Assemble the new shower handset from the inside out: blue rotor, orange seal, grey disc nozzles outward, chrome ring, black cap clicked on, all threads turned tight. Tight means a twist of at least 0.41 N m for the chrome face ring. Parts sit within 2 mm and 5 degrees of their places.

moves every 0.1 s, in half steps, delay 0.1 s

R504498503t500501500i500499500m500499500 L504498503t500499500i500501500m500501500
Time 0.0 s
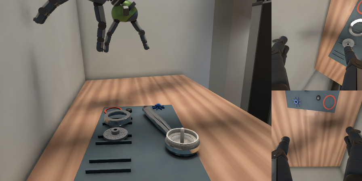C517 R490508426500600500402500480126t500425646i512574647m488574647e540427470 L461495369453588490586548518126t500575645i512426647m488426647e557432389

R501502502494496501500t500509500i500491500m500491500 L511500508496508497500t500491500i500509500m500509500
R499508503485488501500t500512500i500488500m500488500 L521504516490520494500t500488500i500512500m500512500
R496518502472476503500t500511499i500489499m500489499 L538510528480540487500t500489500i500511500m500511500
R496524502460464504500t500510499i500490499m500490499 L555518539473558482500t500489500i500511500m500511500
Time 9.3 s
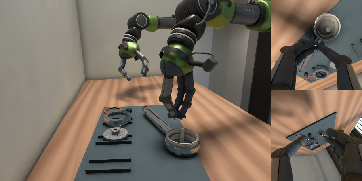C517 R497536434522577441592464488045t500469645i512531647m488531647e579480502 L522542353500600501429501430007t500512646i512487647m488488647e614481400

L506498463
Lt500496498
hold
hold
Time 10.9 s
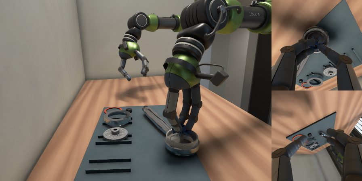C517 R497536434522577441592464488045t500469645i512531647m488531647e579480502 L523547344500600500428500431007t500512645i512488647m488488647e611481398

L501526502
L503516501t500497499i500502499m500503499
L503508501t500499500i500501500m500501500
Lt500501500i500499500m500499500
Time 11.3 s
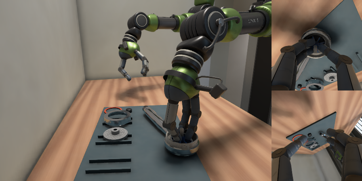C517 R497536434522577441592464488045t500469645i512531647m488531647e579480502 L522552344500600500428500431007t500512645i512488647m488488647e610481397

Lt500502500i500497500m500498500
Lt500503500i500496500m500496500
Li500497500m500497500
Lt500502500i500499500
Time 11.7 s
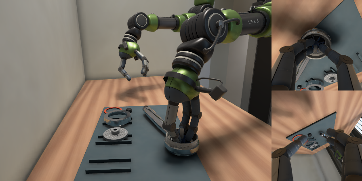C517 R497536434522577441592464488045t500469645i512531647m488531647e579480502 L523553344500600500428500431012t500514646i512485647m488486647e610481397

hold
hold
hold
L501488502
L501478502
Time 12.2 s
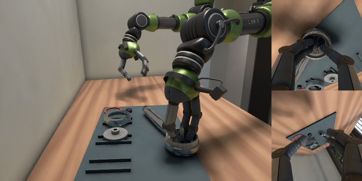C517 R497536434522577441592464488045t500469645i512531647m488531647e579480502 L523553344500600500428500431015t500516646i512484647m488484647e610481397

L501468502
L501464502
L503464501
L503470501
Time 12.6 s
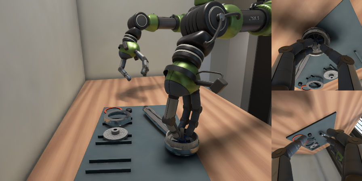C517 R497536434522577441592464488045t500469645i512531647m488531647e579480502 L523549344500600500428500431015t500516646i512484647m488484647e611481398

L503480501
Lm500501500
hold
hold
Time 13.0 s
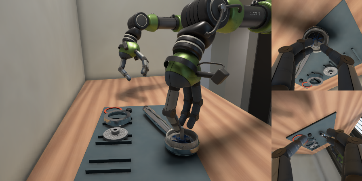C517 R497536434522577441592464488045t500469645i512531647m488531647e579480502 L523545344500600500428500431015t500516646i512484647m488484647e611481398

Lt500501500m500499500
Lt500509503i500492503m500491503
Lt500528505i500473505m500473505
Lt500545503i500457503m500459503
Lt500545498i500456498m500452497
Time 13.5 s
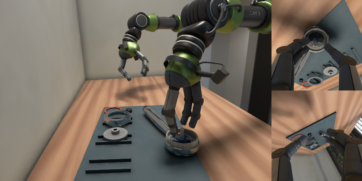C517 R497536434522577441592464488045t500469645i512531647m488531647e579480502 L523545344500600500428500431035t500527649i512474650m488474650e611481398

Lt500533494i500466494m500466494
hold
Li500492497
Lt500502499i500497499
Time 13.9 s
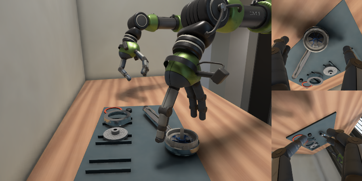C517 R497536434522577441592464488045t500469645i512531647m488531647e579480502 L523545344500600500428500431126t500574646i512428647m488428647e611481398

L499498503t500496500i500504500m500504500
L487498518t500488500i500512500m500512500
L472498538t500488500i500512500m500512500
L454498564500502500500t500489500i500511500m500511500
L439500584t500489500i500511500m500511500
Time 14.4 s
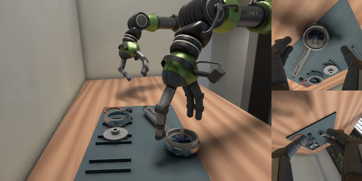C517 R497536434522577441592464488045t500469645i512531647m488531647e579480502 L521545347500600500428500431110t500565646i512437647m488437647e611481398

L427500599500504500500t500489500i500511500m500511500
L420498605500504500500t500489500i500511500m500511500
L420498607t500489498i500511497m500511497
R503498501 L418498608502504499500t500489493i500512492m500511492
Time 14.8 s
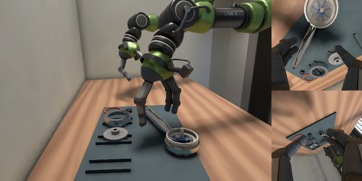C517 R497536434522577441592464488045t500469645i512531647m488531647e579480502 L510545361500600500427500432084t500552646i512450647m488450647e605481398

L419500610t500490491i500508494m500507494
L420502609503504501500t500496500i500503499m500503499
L420506607501504502500t500498497i500502496m500502496
L421510606t500498499i500501499m500502499
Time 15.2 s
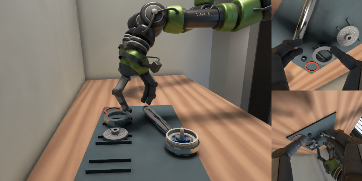C517 R497536434522577441592464488045t500469645i512531647m488531647e579480502 L496545379501600500425501433061t500539639i512462641m488461641e594478399

L422516604500504500500t500494497i500503499m500504499
L428524597t500501500i500499500m500499500
L439532580t500498500i500502499m500502499
L456536560503502501500t500501497i500500497m500500497
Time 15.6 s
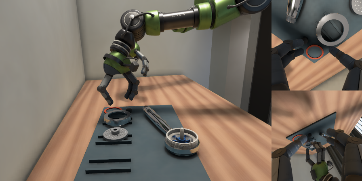C517 R497536434522577441592464488045t500469645i512531647m488531647e579480502 L483548396501600500424501435055t500536638i512464639m488464639e580473404

L474534538t500499499i500501500m500501500
L487526520t500495498i500503499m500503499
L497516508t500500499i500500499m500500499
Lt500497499i500502499m500502499
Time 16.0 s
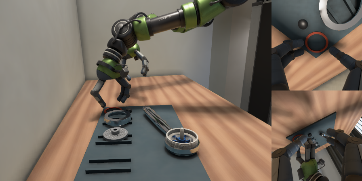C517 R497536434522577441592464488045t500469645i512531647m488531647e579480502 L476554404501600501424501435053t500535637i512465638m488465638e571468407

Lt500503499i500498499m500498499
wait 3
Lt500501500
L502498499
hold
hold
L504510498497502499500
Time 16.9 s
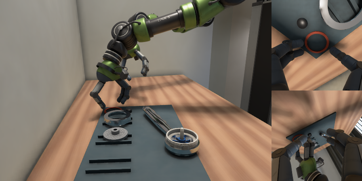C517 R497536434522577441592464488045t500469645i512531647m488531647e579480502 L476555404501600501424501436056t500537635i512464636m488464636e570468407

L505524497
L506532499
L504530500
L503522501
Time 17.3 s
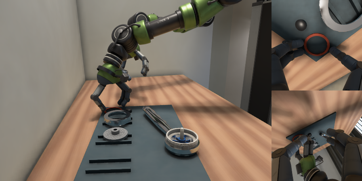C517 R497536434522577441592464488045t500469645i512531647m488531647e579480502 L477558403501600500423501436056t500537635i512464636m488464636e569467407

L503514501
L504512500
Lt500495495i500505494m500505494
hold
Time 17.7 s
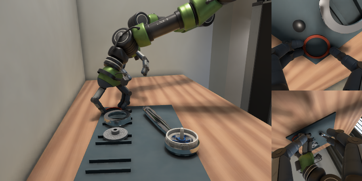C517 R498535434522577441592464488045t500469645i512531647m488531647e579480502 L477560403500600500423500436056t500537634i512464636m488464636e567466407

Li500505496m500505496
Lt500497499i500501500m500501500
Lt500493498i500503499m500503499
Lt500490497i500506498m500506498
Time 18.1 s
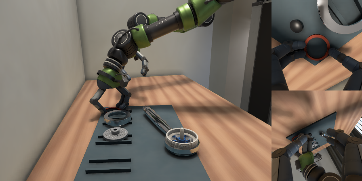C517 R497536434522577441592464488045t500469645i512531647m488531647e579480502 L476561403500600500423500436047t500534630i512469631m488469631e566465407

Lt500490496i500507497m500507497
Lt500493498i500506499m500506499
Lt500497500
Lt500499502
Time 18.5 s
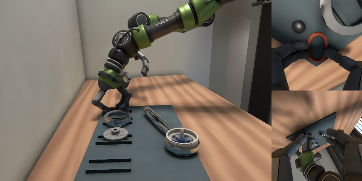C517 R497536434522577440592464488045t500469645i512531647m488531647e579480502 L477562403501600500423501436031t500523626i512476629m488476629e566465407

Lt500500502i500501501m500501501
hold
Lt500501501
L503498501
L503496501502500499500t500501501
hold
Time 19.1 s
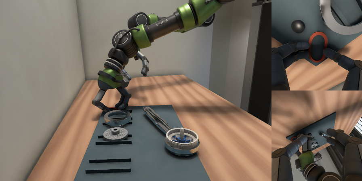C517 R497536434522577441592464488045t500469645i512531647m488531647e579480502 L477562403501600500423501436028t500523628i512477630m488477630e566465407

L502496499503500496500i500500501
L502496499m500500501
L502494499503500496500
hold
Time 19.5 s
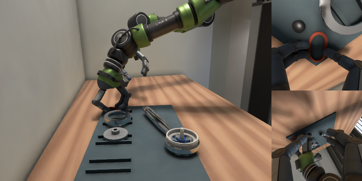C517 R497536434522577441592464488045t500469645i512531647m488531647e579480502 L477561403502600501423503436029t500523629i512477630m488477630e566465407

L502494499
hold
L502494499
L502492499
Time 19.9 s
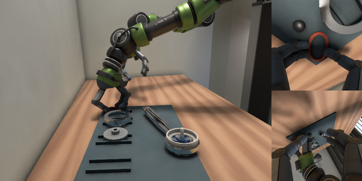C517 R497536434522577441592464488045t500469645i512531647m488531647e579480502 L477561403503600502423504436030t500524629i512477631m488477631e566465407

L503488501
L503478501
L505466497
L513450487
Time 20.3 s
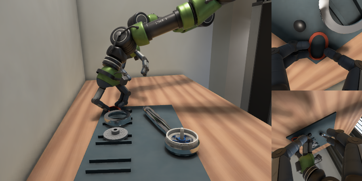C517 R497536434522577441592464488045t500469645i512531647m488531647e579480502 L477559403503600502423504436030t500524629i512477631m488477631e567466407

L528438470500498500500
L547438447
L565446425502496499500
L580462406501496497500
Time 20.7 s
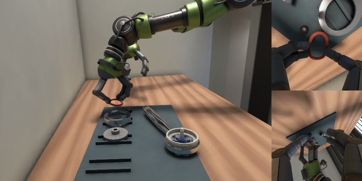C517 R497536434522577440592464488045t500469645i512531647m488531647e579480502 L480550399503600502423504436030t500524629i512477631m488477631e575471405

L589474395501496497500
L595486390501496497500
L597492389
L597496389501496497500
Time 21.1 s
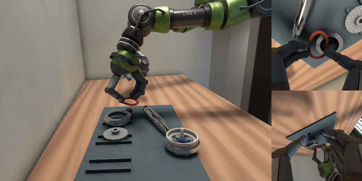C517 R497536434522577440592464488045t500469645i512531647m488531647e579480502 L493545383504600503425505434030t500524629i512477631m488477631e590477400

L597498389
L596498387501496497500
L595498390
L586498399
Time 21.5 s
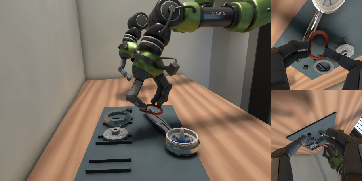C517 R497536434522577440592464488045t500469645i512531647m488531647e579480502 L509545365505600504426507433030t500524629i512477631m488477631e603480397

L577498412499498498500
L558498433
L543498452499498498500
L524498472500498500500
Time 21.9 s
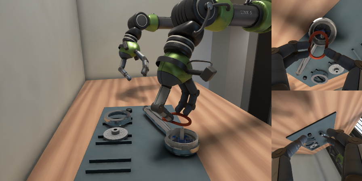C517 R497536434522577441592464488045t500469645i512531647m488531647e579480502 L522545350505600505427507432030t500524629i512477631m488477631e609481397

L513500487
hold
hold
hold
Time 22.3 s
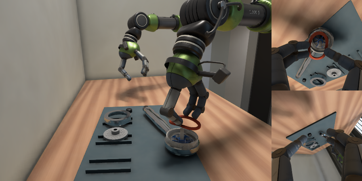C517 R497536434522577441592464488045t500469645i512531647m488531647e579480502 L525545346505600505428507431030t500524629i512477631m488477631e610481397

hold
R501500502
Re497484499 L501500502e496484497
Re496472497 Le495472498
Re495460498 Le494460496
R503500501e495458498 Le494458496
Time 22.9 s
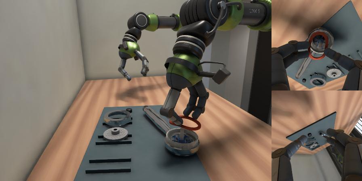C517 R497536434523577441592464488045t500469645i512531647m488531647e579478502 L525545346506600505428508431030t500524629i512477631m488477631e610479397

Re495460498 L503498501e494460496
R503498501e495466498 L501496502e494466496
Re496478497 Le495478498
hold
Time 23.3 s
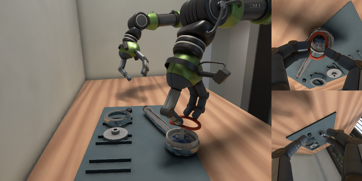C517 R497536434522577440592464488045t500469645i512531647m488531647e578471501 L525545346506600505428508431030t500524629i512477631m488477631e609473397

hold
L503498501
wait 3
L501512502
L499526503
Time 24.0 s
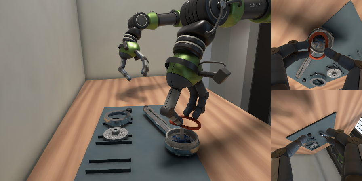C517 R497536434522577441592464488045t500469645i512531647m488531647e578470501 L525545346505600505428507431030t500524629i512477631m488477631e609472397

L499534503
L502532504
L504526503
L503518501
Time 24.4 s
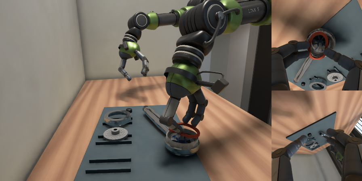C517 R497536434522577441592464488045t500469645i512531647m488531647e578470501 L525550346506600505428508431030t500524629i512477631m488477631e608471396

L496508497t500502501i500498500m500498500
L492500493t500506501i500494500m500494500
Lt500509500i500491500m500492500
Lm500493500
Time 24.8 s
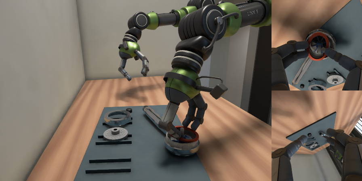C517 R497536434522577441592464488045t500469645i512531647m488531647e578470501 L524552345506600505428508431037t500527630i512474631m488474631e607471395

hold
hold
hold
hold
hold
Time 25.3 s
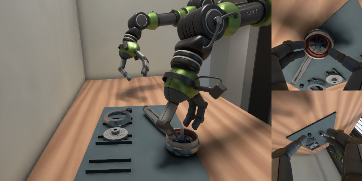C517 R497536434522577441592464488045t500469645i512531647m488531647e578470501 L524552345506600505428507431048t500533629i512468631m488468631e606471395

hold
L501498502
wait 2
L501484502
L501472502
L501464502
L502468504
L501478502
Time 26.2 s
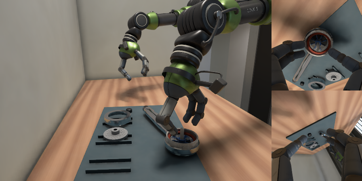C517 R497536434522577441592464488045t500469645i512531647m488531647e578470501 L524549345505600505428507431048t500533629i512468631m488468631e607471395

L503488501
hold
hold
hold
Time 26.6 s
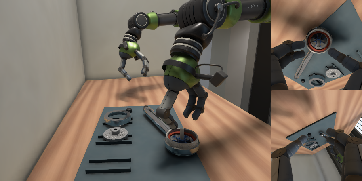C517 R497536434522577441592464488045t500469645i512531647m488531647e578470501 L524546345506600505428507431048t500533629i512468631m488468631e608471396

Lt500502503i500498502m500498502
L501498502t500511510i500489509m500489509
Lt500526516i500474516m500474516
Lt500534512i500469513m500469513
Lt500528506i500475506m500475506
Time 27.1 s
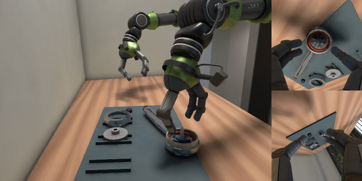C517 R497536434522577441592464488045t500469645i512531647m488531647e578470501 L524546345506600505428507431074t500546640i512455641m488455641e608471396

hold
Lt500507499i500491499m500491499
hold
Li500497500
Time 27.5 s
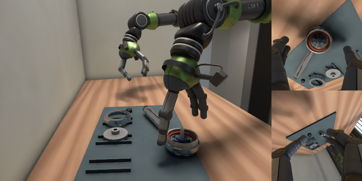C517 R497536434522577441592464488045t500469645i512531647m488531647e578470501 L524546345506600505428507431126t500574646i512429647m488429647e608471396

L503496501t500491500i500510500m500510500
L503492501t500487500i500513500m500513500
L497488504500498500500t500488500i500511500m500512500
L487488506500496500500t500488500i500511500m500511500
L476490510498494501500t500488500i500512500m500512500
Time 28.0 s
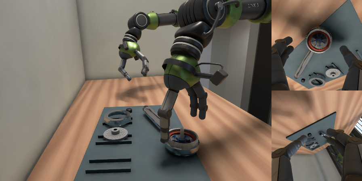C517 R497536434522577441592464488045t500469645i512531647m488531647e578470501 L524545345506600505428507431110t500565646i512437647m488437647e608471396

L466494513498492501500t500488500i500511500m500512500
L460496513498492501500t500488500i500511500m500512500
L458496514498492501500t500488500i500512500m500512500
L456498515498492501500t500488500i500512500m500512500
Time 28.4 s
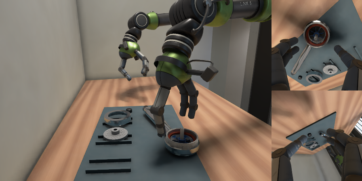C517 R497536434522577441592464488045t500469645i512531647m488531647e578470501 L519544347505600504431507428080t500548646i512451647m488452647e604471395

L456498515496492502500t500488500i500512500m500512500
L456498515496492502500t500488500i500512500m500512500
L456498515497492504500t500488500i500512500m500512500
L457498517499492503500t500488500i500512500m500512500
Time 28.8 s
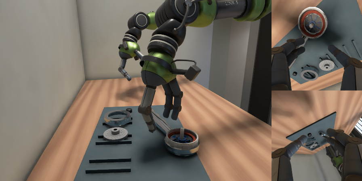C517 R497536434522577441592464488045t500469645i512531647m488531647e578470501 L511544349504600503434505425050t500534646i512466647m488467647e599470393

L456498515499490503500t500499500i500505500m500504500
L459498516498490501500t500495499i500504499m500504499
L456498515498490501500t500496500i500504500m500504500
L458498514498492501500t500497499i500502499m500502499
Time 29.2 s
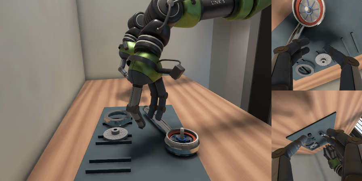C517 R497536434522577441592464488045t500469645i512531647m488531647e578470501 L504544351503600503438504422033t500526646i512476647m488476647e592468392

L456498515499492503500t500494498i500505499m500505499
L458498514497492504500t500499500i500501500m500501500
L457500517497492504500t500496500i500503500m500503500
L457500517496492502500t500501501i500501501m500500501
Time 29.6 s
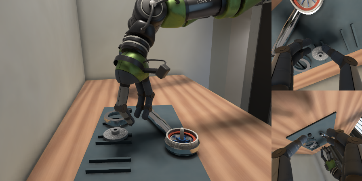C517 R497536434522577441592464488045t500469645i512531647m488531647e578470501 L497544354502600502442503419022t500520644i512480646m488480646e586466392

L459502516498492501500t500498500i500502500m500502500
L458504514498492501500t500502501i500500501m500500501
L462508513499492503500
L468510512499492503500
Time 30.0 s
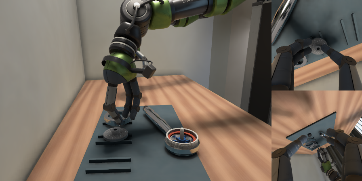C517 R497536434522577441592464488045t500469645i512531647m488531647e578470501 L489545356501600501446501416021t500519645i512481647m488481646e578462391

L476512510499494503500
L484512508498496501500
L491510504498496501500
L496506502
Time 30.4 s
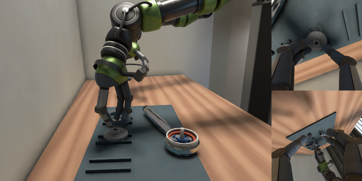C517 R497536434522577441592464488045t500469645i512531647m488531647e578470501 L484547358500600500449500414023t500521646i512480647m488481647e572459391

hold
hold
hold
L503508501
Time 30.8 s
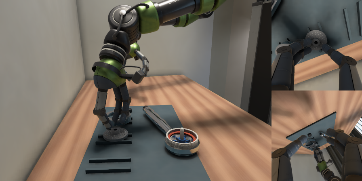C517 R497536434522577441592464488045t500469645i512531647m488531647e578470501 L483548358500600499450500414023t500521646i512480647m488481647e570458391

L504520500
L504526500
L504524500
L503518501
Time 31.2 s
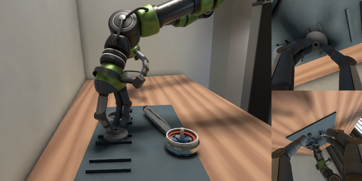C517 R497536434522577441592464488045t500469645i512531647m488531647e578470501 L484551358500600499450500414023t500521646i512480647m488481647e568457390

L503510501501500502500
L503504501
hold
L503500501
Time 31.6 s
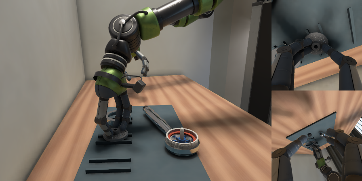C517 R497536434522577441592464488045t500469645i512531647m488531647e578470501 L484553358500600500450500414023t500521646i512480647m488481647e567456390

Lt500495500i500505500m500505500
Lt500494500i500506500m500506500
Lt500494500i500506500m500506500
Lt500494500i500506500m500506500
